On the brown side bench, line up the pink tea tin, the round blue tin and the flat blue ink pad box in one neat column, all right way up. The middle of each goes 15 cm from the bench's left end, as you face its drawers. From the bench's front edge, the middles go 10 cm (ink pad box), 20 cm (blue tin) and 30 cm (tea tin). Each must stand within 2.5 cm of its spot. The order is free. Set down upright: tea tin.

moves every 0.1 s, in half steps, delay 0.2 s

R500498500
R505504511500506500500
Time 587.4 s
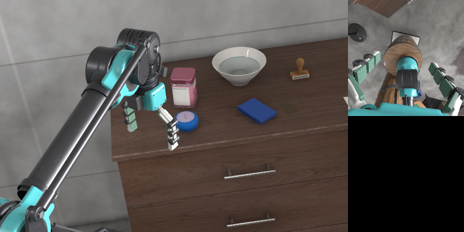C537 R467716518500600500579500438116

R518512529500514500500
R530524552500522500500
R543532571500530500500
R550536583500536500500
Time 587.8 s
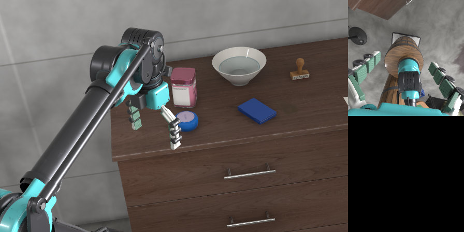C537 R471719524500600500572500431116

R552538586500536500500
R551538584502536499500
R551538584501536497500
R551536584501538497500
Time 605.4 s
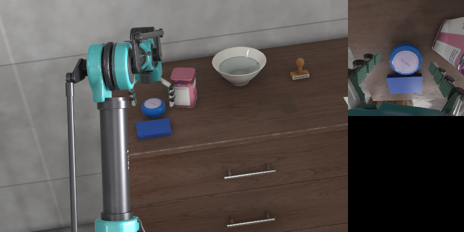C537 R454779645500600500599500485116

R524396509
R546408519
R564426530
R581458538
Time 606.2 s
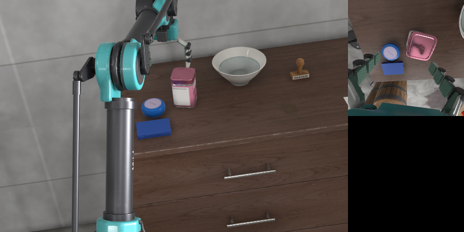C537 R475751656500600500599500483116

R513528505
R504514498
R501502497
hold
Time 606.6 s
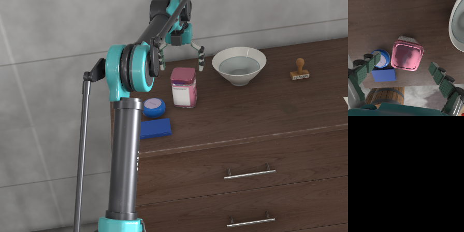C537 R481759658500600500599500483116

hold
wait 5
R498514496
R498532495
R498542496
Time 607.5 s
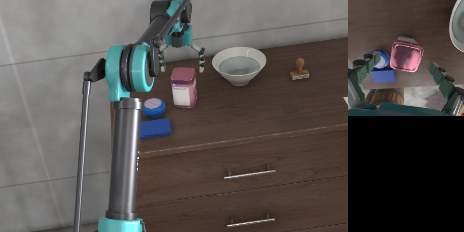C537 R481759658500600500599500483116

R498542496
R498534496
R499522498500500500460
R501510497500500500460
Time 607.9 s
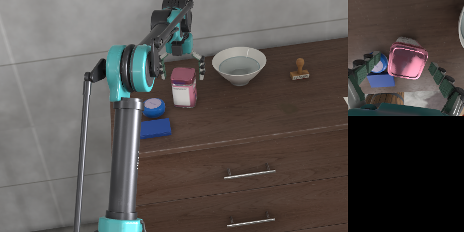C537 R481769658500600500599500483116

R501504497500500500460
hold
R499498498500500500460
R499496498500500500460
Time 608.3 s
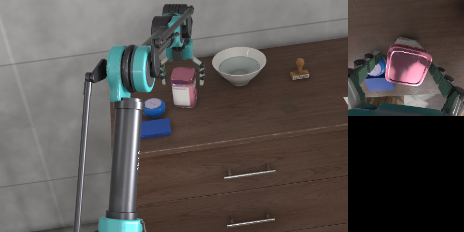C537 R481771658500600500599500483106

R501496497500500500460
R501496497501500502490
R501496497500500500490
R499496498500500500490
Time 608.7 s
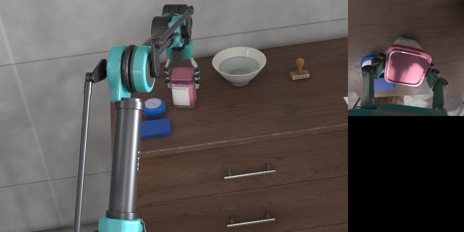C537 R481771658500600500599500483079

R499496498
hold
hold
hold
R499470503
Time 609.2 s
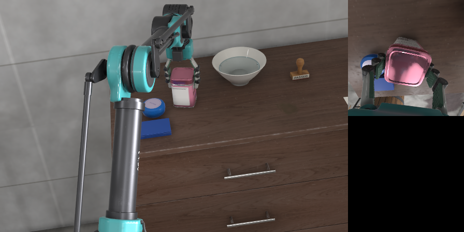C537 R481771658500600500599500483078

R499446512500498500500
R494434540500490500500
R487440569500484500500
R466462581500482500500
R441486573503482501500
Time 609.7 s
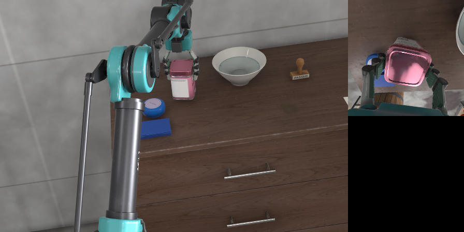C537 R480761664500600499599500488078

R414496532504480500500
R399500491502480499500
R402508468502482499500
R419522466500486500500
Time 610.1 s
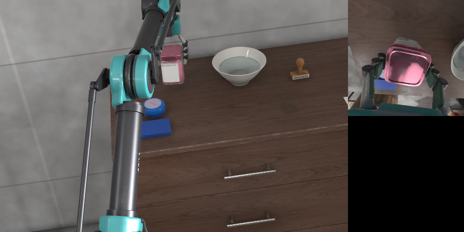C537 R466759675500600500600500502078

R450528477499490503500
R477526488
R493514494
R498502496500500500500
